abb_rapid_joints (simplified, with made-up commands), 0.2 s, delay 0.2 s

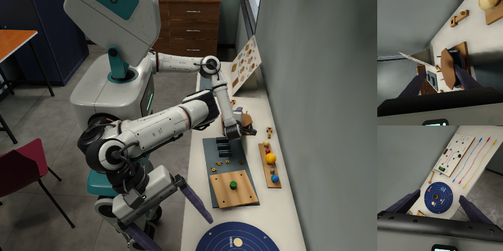R joints 109 -14 60 133 88 111 -51, 312 -464 403, 55 -15 -82, -78 -42 -45, 128. L joints 86 11 -133 77 -119 103 69, 526 327 96, 21 88 -42, 3 -44 -90, 91. Torso joints 398. Base. Camera 351 -745 986, -6 74 -67, 100 8 -1
T_ROB_R: MoveAbsJ [108.6,-13.7,60.2,133.2,87.5,111.4,-50.7], v10, fine, tool0;
T_ROB_R: g_MoveTo 128.0;
T_ROB_L: MoveAbsJ [86.4,11.3,-133.1,76.7,-118.8,102.5,68.7], v10, fine, tool0;
T_ROB_L: g_MoveTo 91.2;
Set_torso [397.8];
Set_base [0.0,0.0,0.0];

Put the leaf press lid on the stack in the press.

T_ROB_L: MoveAbsJ [86.2,10.7,-132.9,76.1,-118.6,102.7,68.6], v20, fine, tool0;
T_ROB_L: g_MoveTo 104.4;
